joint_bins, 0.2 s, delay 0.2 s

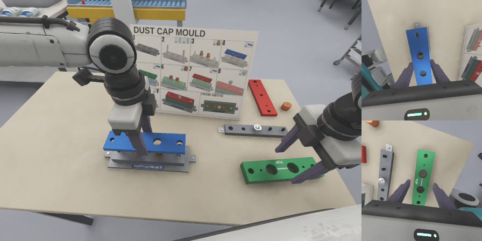R joints 120 92 -121 141 -92 90 145, 269 -336 61, 0 0 -100, -99 10 0, 78. L joints 106 21 -102 108 102 -80 -20, 388 43 100, 0 0 -100, 97 -23 0, 58. Torso joints 353. Base. Camera 145 -13 467, 62 -11 -77, -18 -98 0

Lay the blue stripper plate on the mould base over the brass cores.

128 128 128 128 128 128 128 155 126 128 127 128 126 129 129 95 128 128 128 128
